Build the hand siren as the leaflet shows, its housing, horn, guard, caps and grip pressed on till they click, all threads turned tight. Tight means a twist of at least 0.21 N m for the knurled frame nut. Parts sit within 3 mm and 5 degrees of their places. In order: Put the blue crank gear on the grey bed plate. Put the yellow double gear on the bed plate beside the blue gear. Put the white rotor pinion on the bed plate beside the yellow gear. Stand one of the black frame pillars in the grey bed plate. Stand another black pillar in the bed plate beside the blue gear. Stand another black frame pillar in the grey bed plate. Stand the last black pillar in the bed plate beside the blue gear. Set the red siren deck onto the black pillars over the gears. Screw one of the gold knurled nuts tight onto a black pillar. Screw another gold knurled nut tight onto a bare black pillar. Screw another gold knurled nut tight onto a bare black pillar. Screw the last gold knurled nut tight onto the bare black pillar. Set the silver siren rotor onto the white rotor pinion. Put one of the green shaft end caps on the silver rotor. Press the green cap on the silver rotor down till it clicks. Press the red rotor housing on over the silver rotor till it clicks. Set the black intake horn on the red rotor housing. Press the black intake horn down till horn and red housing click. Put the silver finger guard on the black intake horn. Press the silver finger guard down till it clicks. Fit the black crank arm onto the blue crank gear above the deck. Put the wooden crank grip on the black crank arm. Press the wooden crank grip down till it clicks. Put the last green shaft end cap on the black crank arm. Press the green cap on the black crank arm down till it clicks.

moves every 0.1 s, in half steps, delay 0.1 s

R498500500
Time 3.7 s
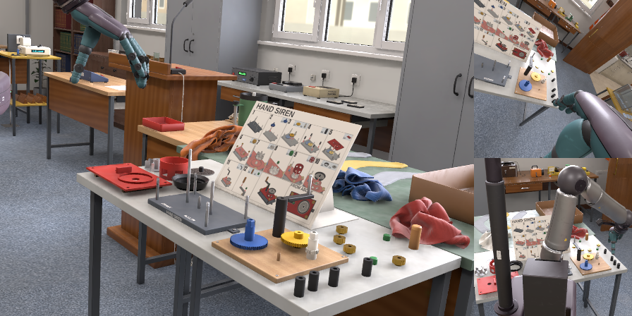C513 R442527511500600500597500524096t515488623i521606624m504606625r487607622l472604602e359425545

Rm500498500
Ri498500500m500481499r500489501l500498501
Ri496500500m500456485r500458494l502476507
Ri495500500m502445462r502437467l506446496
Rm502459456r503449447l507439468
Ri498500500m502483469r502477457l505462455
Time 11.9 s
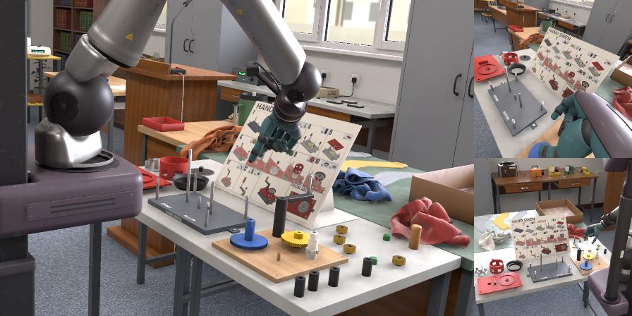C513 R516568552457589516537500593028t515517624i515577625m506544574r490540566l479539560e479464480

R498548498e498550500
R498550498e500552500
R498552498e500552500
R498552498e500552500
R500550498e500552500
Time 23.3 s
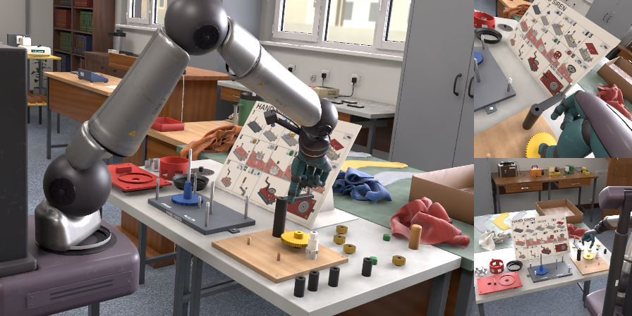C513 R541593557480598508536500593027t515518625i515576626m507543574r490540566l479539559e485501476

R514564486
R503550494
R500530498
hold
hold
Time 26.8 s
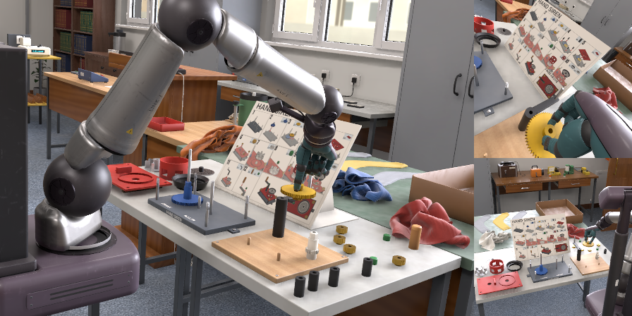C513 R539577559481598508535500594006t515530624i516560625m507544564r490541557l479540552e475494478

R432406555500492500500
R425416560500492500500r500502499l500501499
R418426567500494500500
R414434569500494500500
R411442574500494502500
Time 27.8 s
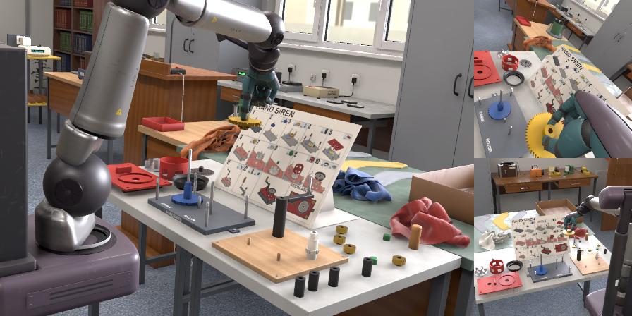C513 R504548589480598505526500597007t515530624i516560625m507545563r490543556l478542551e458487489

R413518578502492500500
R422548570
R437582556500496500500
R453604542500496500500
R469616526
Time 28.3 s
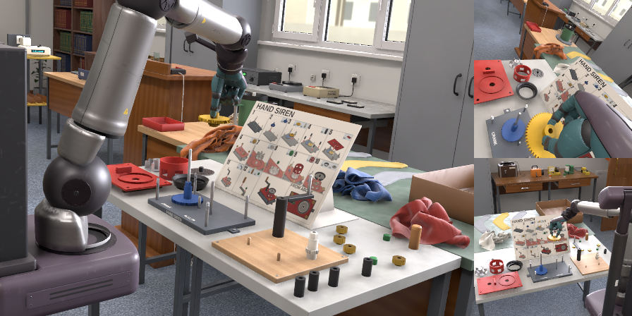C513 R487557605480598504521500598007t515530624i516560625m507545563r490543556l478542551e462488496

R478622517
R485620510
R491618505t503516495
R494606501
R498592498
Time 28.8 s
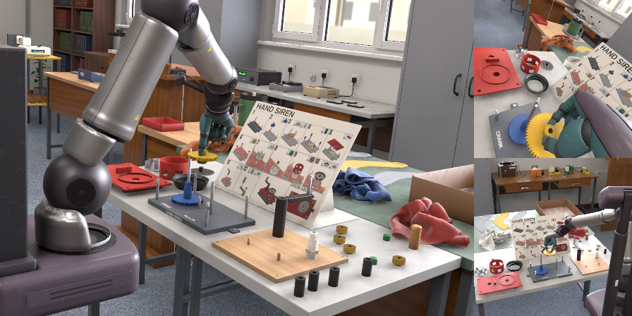C513 R483583609480598504520500598007t515530624i516560625m507545563r490543556l478542551e472494504

R498570498
R500550498
R500528498
hold
hold
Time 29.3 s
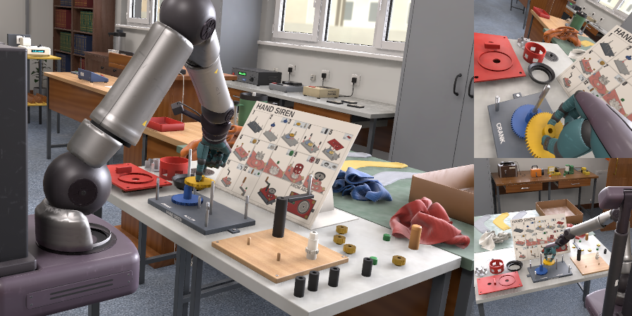C513 R483597609480598504520500598007t516530624i516560625m507545563r490543556l478542551e477497507

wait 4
R501498496
hold
hold
hold
R500502498500500498500
R500508498
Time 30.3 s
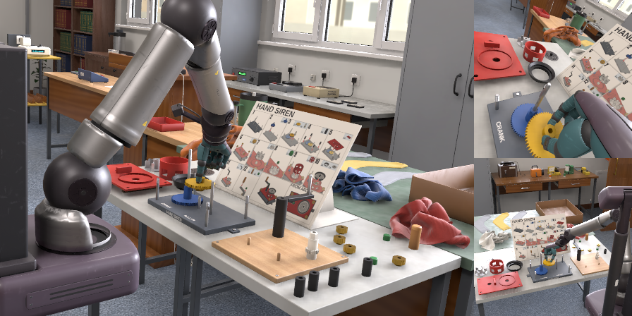C513 R483597609480598504520500598007t516530624i516560625m507545563r490543556l478542551e477497507

R500514498498500496500
R499516496498500496500
R498514498
R500512498
R500512498
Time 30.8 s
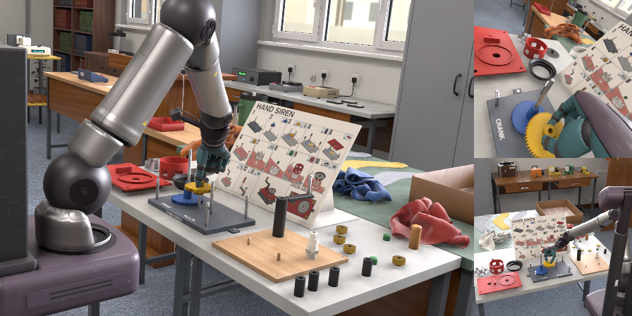C513 R483600609482598503520501598007t516530624i516560625m507545563r490543556l478542551e476497510

R500512498
R499516496
R499522496
R499528496
R498530498
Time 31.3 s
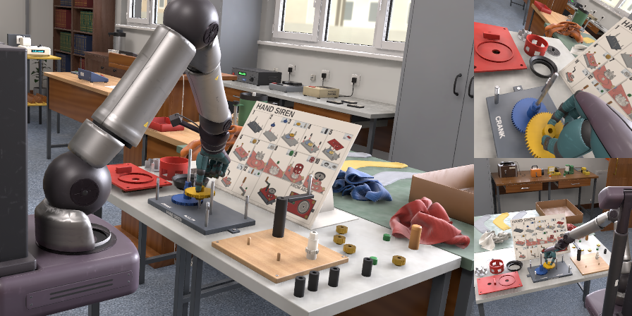C513 R483604609482598503520501598007t516530624i516560625m507545563r490543556l478542551e479499511

R500528498
R500524498
hold
hold
hold
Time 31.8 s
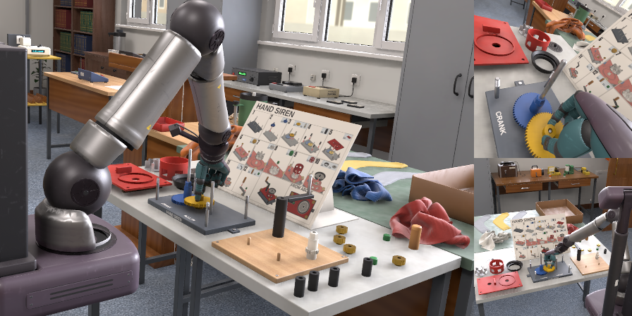C513 R483609609482598503520501598007t516530624i516560625m507545563r490543556l478542551e481501513

Rt501512497i501488496
Rt500504499i500496499
Rt500499500i500501500
R499494496t500497500i500503500
R499476496t500495500i500505500
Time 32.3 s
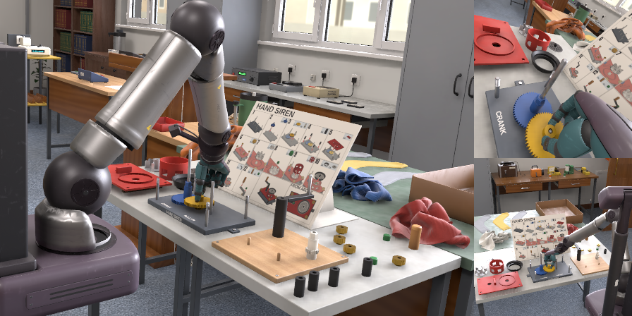C513 R483609609482598503520501598009t515528624i516561626m507545563r490543556l478542551e480501513

R501456496t500486500i500516500m500501504r500498504l500498504
R507430491t500490500i500514500m500499504r500499503l500499503
R514412482t500494500i500509500m499500506r500498507l501498506
R526400466m499500506
R540400449m500500506r500500504l500500503
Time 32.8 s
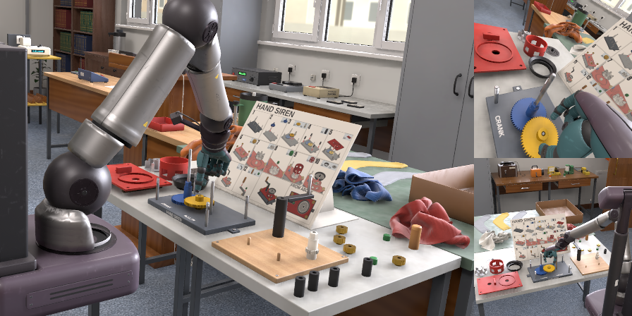C513 R485597607482598503520501598028t515517624i516576626m506544568r490541562l478540556e475495505

R557416428m500499505r500500502l500500502
R568436413r500500502l500500502
R578460401500500502500l501499502
R582478397501500504500
R583492395501500508500r500500501
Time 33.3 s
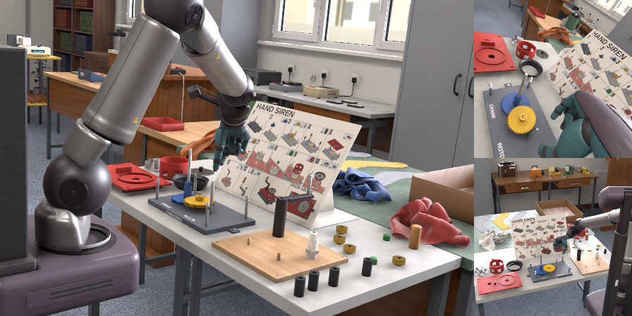C513 R498582591482598503521500598028t515517624i516577626m506543574r490541565l479539559e472492488

R586500396503498510500e531520430
R588504398503498510500e538526431
R590510398503500508500e540530436
R588516402501500508500
R589524404501500510500
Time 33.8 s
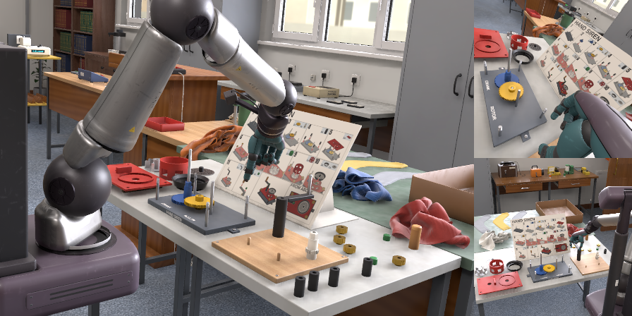C513 R517583569476597505520500598028t515517624i516577626m506543574r490541566l479539560e479497474

R591534410501500510500
R592542414501500508500
R590548418501500506500
R587550424
R578548434
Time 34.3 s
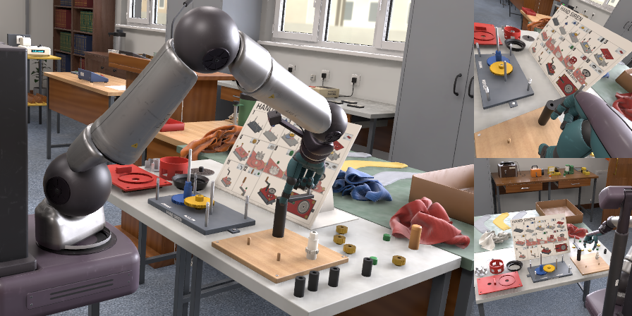C513 R537591550470595506520500598028t515517624i516577626m506543574r490541566l479539560e491508465

R566542445
R547538460
R531532472
R514520486
hold
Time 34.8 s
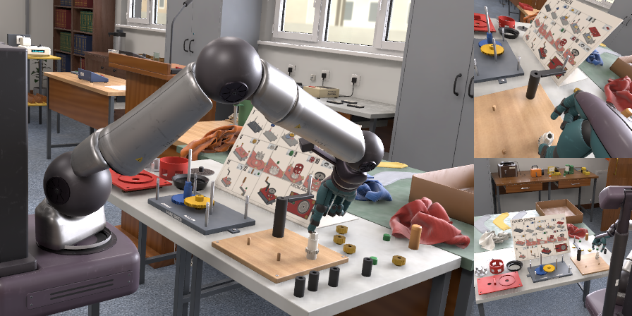C513 R549600540469595506520500598028t515517624i516577626m506543574r490541566l479539560e497516462

R498502500
hold
hold
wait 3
R496498501
hold
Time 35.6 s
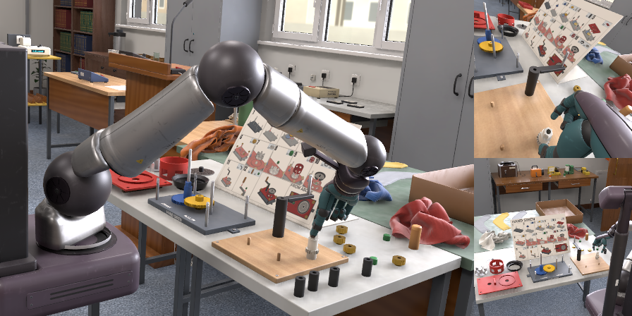C513 R549601540470595506520500598028t515517624i516577626m506543574r490541566l479539560e497516462

hold
hold
R498512500t500505500i500494500
R498524500
R498532500t500505500i500494500
R498530500t499504500i499494500
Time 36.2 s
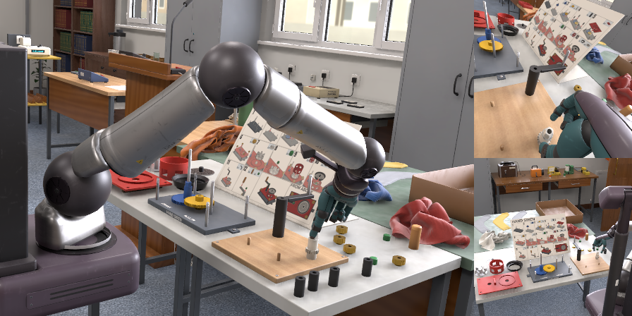C513 R549603540470595506520500598021t515521624i516572626m506543574r490541566l479539560e498517462

R498524500t499504500i499494500
R498516500t500504500i500493500
R498508500t500505500i500493500
Rt500505500i501493500
Rt500505500i501493500
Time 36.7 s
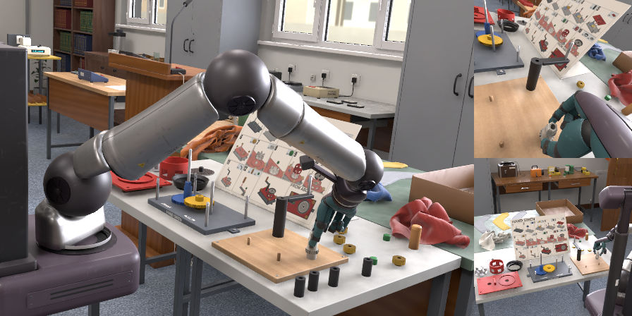C513 R549608540470595506520500598011t515527625i515563626m506543574r490541566l479539560e500519462

Rt500501500i501496499
Rt500506498i501491497m500500499r500500499
Rt501512497i502486495m500500497r500500497l500500498
Rt502517495i503484494l501500497
R498496498m500500497r500500497
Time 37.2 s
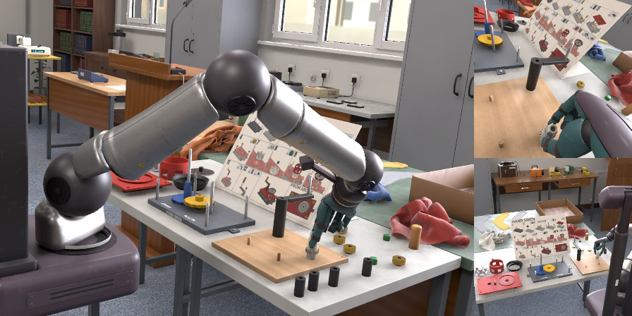C513 R549608540470595506520500598008t515528625i516560626m506543572r490541564l479539558e500519462

R498480498i502484494m500500497r500500497l501501497
R496460502t501511497i500489496m500500497r500500497
R480446517t502507498i500492498m500500497r500500497l500500498
R458446534m500500497r500500497l500500498
R432452555m500500497r500501498
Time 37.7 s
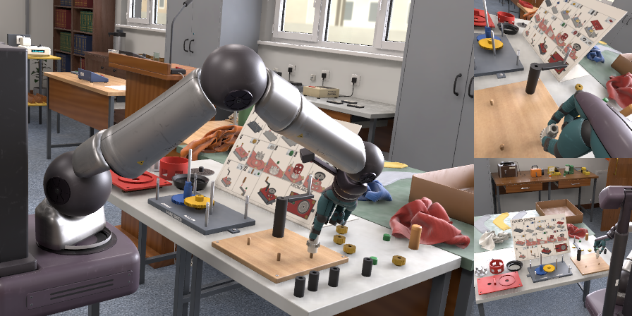C513 R548601541470595506520500598008t515529624i516559626m506544568r490540560l479540554e496514463

R414458569m500500497l500501499
R405460577500498500500
R401462579t500508498m500501499r499501499l500501499
R403462581
R403464581
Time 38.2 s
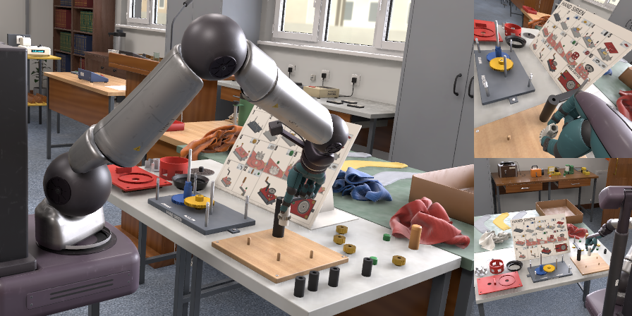C513 R529592556470595506519500598008t516528624i516559626m506544565r490542558l479541553e487504470

R406464584
R408466586
R411468590
R413470592
R417472593
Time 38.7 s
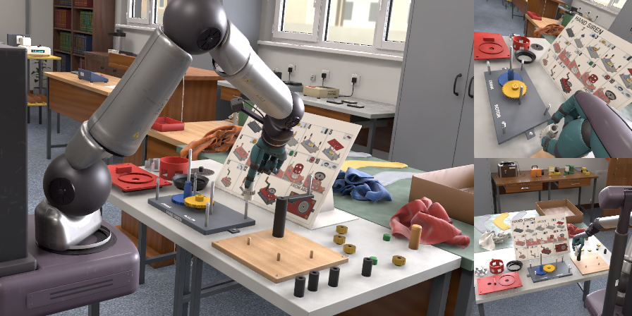C513 R510585575470595506519500598008t515528624i516559626m506545565r490542558l478541552e480497480

R423474592
R432478585
R443482574
R457490556
R469498538
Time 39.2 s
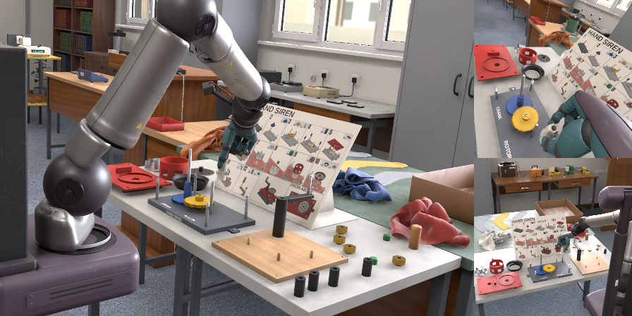C513 R494581595470595506519500598008t515528624i516559626m506545565r490542558l478541552e477494491

R482500520
hold
hold
hold
hold
hold
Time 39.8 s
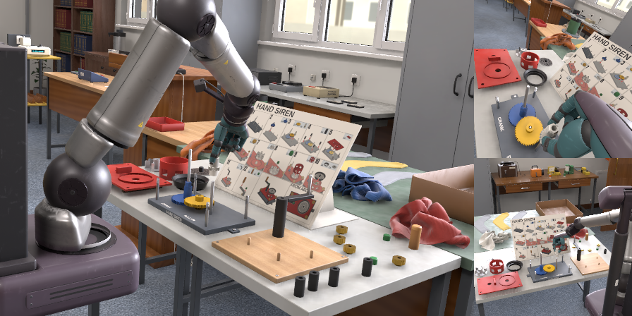C513 R491581599470595506519500598008t515528624i516559626m506545565r490542558l478541552e477494493

R499500496
R501500496
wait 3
R498504498500498498500
R496510501502496498500
R496514501501494496500
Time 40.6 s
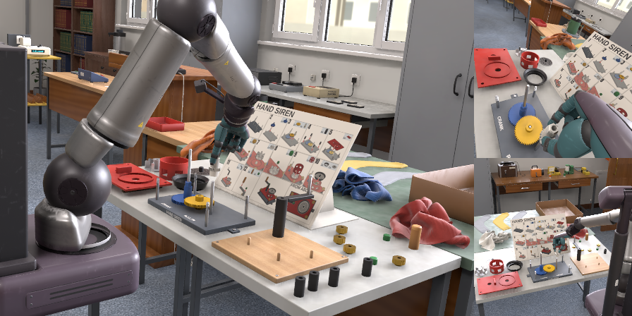C513 R491582598470595506519500598008t515528624i516559626m506545565r490542558l478541552e477495493

R496514502
R498512500
R498512500
R498512498
R498514498
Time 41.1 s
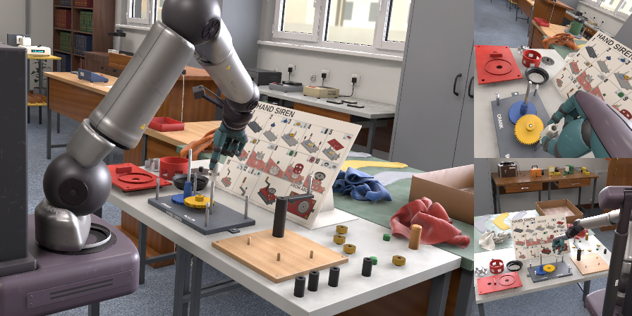C513 R491585599471596506517499599008t515528624i516559626m506545565r490542558l478541552e479496494

R499518496
R499522496
R500530498
R500538498
R500548498
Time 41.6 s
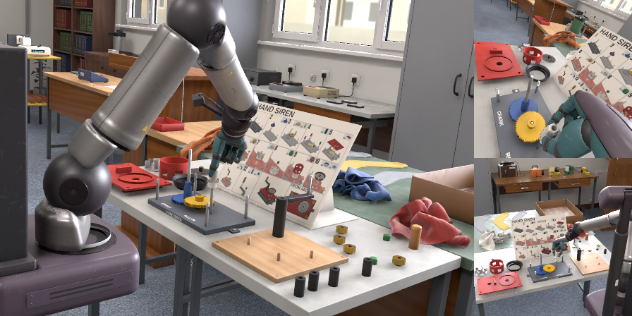C513 R491591599471596506517499599008t515528624i516559626m506545565r490542558l478541552e482498495

R500552498
R498554498
R498554498
R500548498
R500540498
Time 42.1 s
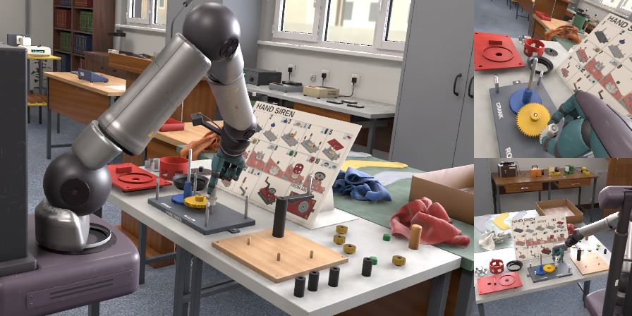C513 R491602599471596506517499599008t515528624i516559626m506545565r490542558l478541552e489503498

R500530498
R498522496
R500512498
R500504498
R500500498
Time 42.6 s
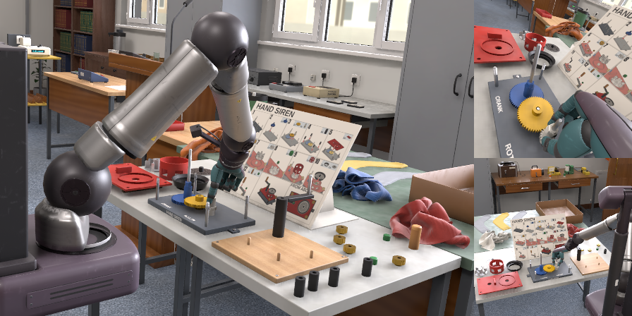C513 R491607599471596506517499599008t515528624i516559626m506545565r490542558l478541552e491506499

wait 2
Rt501504499i501496499
R500496498t500499500i500499500
Rt500498500i500502500
R500494498t500496500i499504500
R500480498t500490500i499514499m500500502r500500502l500500502
R501458496t500489500i499516499r500499504l500500503
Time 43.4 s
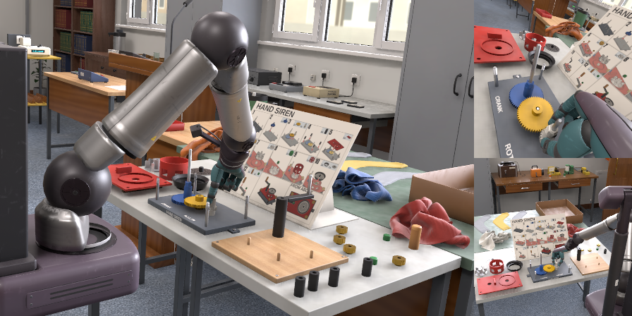C513 R491606599471596506517499599016t515523624i515565626m506545565r490542558l478541553e491505499

R505434489t500495500i500511499m500498505l500499503
R511418478m500499507r500500504l500500503
R525412459500498500500l500500502
R539416439i500499500m500500504r500500502
R554436419500496500500m500500502r500500502l500500501
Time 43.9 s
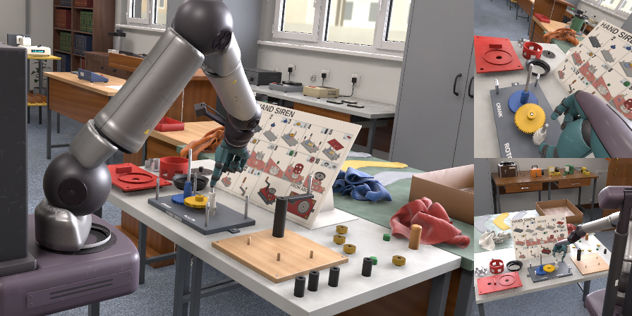C513 R495590593472596506516499599026t515518624i515576625m506543573r490541563l478541557e483498490

R563460405500494498500
R568486397r500500502l501500501
R569502392500494500500r500499501
R567512391498492500500l501499501
R567518391
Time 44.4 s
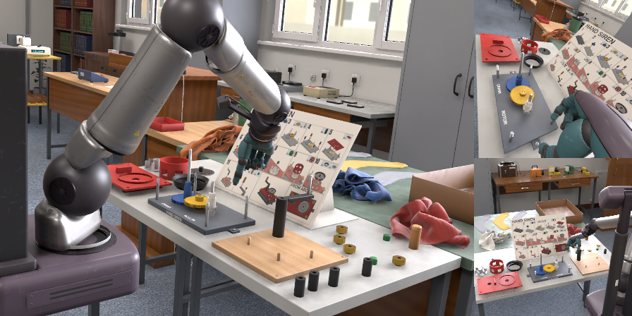C513 R509586571472596504512499599026t515518624i515575625m506543574r490540566l479540558e481498475

R565520393498494498500
R565524393500494498500l500499501
R563526391500492498500e517532441
R563528391e517534441
R559530392498494498500
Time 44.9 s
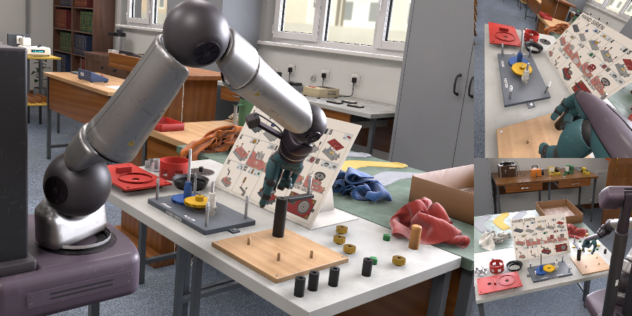C513 R524592548473596503507499600026t515518624i515575625m506543574r490540566l478539559e484504462

R559532392498494498500
R557534392498492498500
R557536392
R555536394500496498500
R552534399
